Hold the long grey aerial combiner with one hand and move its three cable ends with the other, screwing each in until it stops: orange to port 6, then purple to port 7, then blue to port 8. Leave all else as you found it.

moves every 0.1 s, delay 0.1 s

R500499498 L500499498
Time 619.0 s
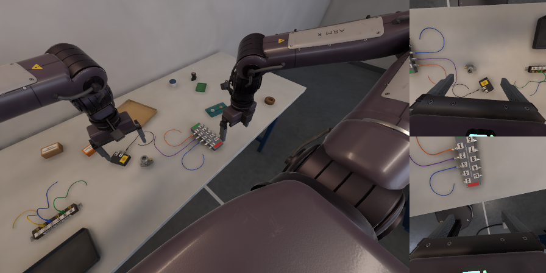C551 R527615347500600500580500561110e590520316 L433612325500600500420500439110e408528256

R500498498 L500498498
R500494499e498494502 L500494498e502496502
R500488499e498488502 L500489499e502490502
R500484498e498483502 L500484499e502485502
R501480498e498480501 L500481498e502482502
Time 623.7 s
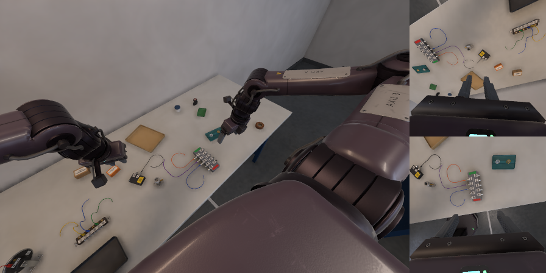C551 R525642361480598509578510562090e597545318 L422624318490594532404498473020e391530238

R497549500505499502500e502563489 L485518487515519507500
R498550495504499499500e497555489 L485518487515519507500
R495548491504498498500e493548490 L485518487515518508500e480532454
R493547487504497498500 L485518487515518508500e482542448
R492546485503497497500 L485518487515519508500
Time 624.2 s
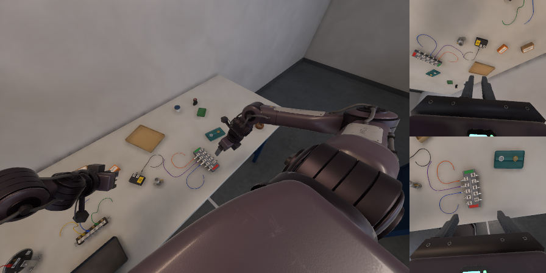C551 R523669361478596516576507564090e597574313 L414634313493579560401486506017e379541217

R492544486503498497500 L485518487516519508500
R492540489502498497500 L486518488516519508500
R493533493502498498500 L486517488516518508500e503537459
R494523497501499499500 L488514489514516507500e505537464
R496514499 L488513488511513506500e505523479
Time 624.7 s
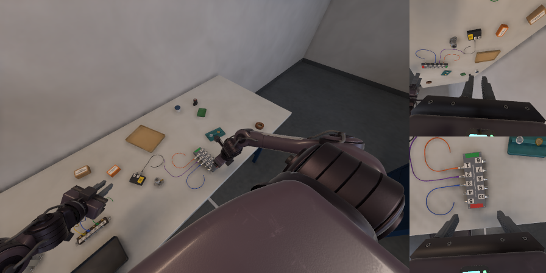C551 R519693356482597519573500568090e591592309 L406645307507559580412466533017e377558194

R498506500 L493507493509510504500e503512492
L496506494506507503500e502508496
hold
L501500498501501500500
hold
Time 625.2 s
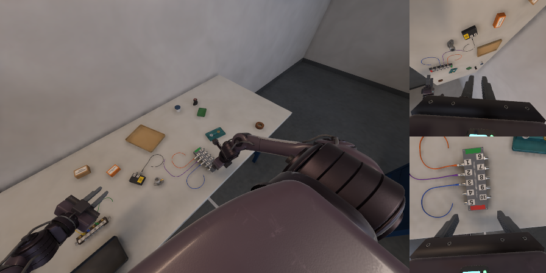C551 R518697356482597519573500568090e590595308 L402649303516549586421455541017e379565187

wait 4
R501499499
hold
L501499499
hold
hold
R500504500
R499509501
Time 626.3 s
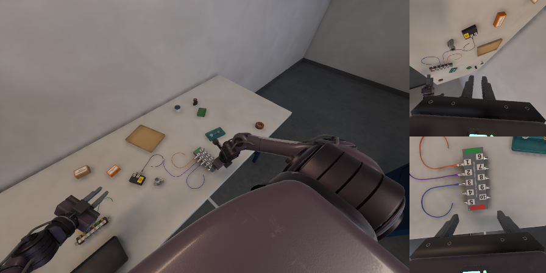C551 R518697356482597519573500568090e590595308 L403649303517549586421455541017e379565187

R497515502
R497520504
R497520503
R497517503
R498514503
